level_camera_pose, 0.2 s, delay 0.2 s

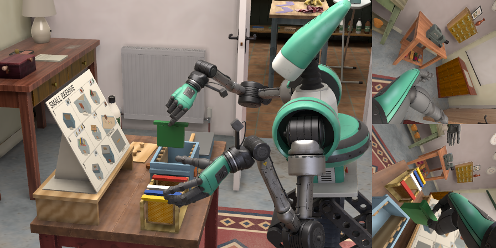R -48 679 1796, -57 82 10, -19 -1 -98, 6, tips 15 32 124, 15 62 125, 7 45 63, -10 42 56, -22 42 51. L -30 618 1248, -94 17 31, 23 -39 89, 96, tips 15 12 123, 21 -106 124, 4 -106 125, -13 -107 122, -28 -104 102. Base. Camera 952, 0 36 93, 100 0 0
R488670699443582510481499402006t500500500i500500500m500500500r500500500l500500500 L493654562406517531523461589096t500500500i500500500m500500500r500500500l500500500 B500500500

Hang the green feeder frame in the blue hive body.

R488682703444582510481499402000t501512497i502489497
